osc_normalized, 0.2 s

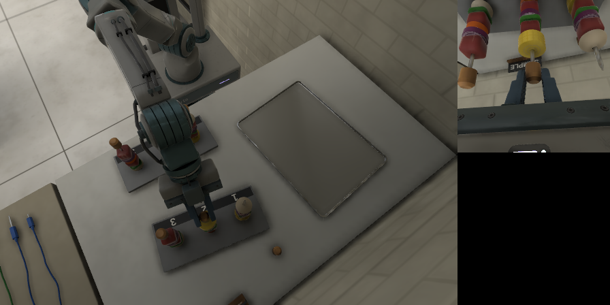R 702 -220 176, 59 -10 -80, 16 99 0, 22. Base. Camera 804 -213 712, -35 20 -92, 51 86 -1

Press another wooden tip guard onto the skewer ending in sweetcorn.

[0.001, 0.000, -0.002, -0.010, 0.008, -0.001, 0.62, 0.000, 0.000, 0.000]
